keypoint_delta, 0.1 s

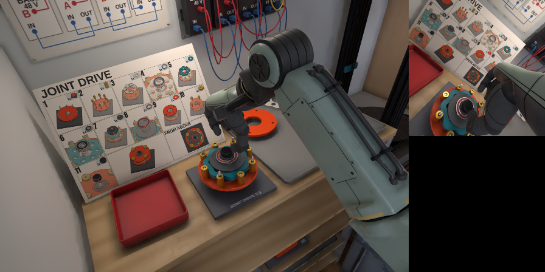R 8 376 454, -1 100 3, -50 -3 86, 30, tips 20 22 137, 21 90 137, 8 52 89, -14 48 79. Base. Camera 504, -7 62 78, 99 11 0

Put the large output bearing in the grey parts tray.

R494501487495500507505501491t500508499i501492497m500500496r500500496 B500500500
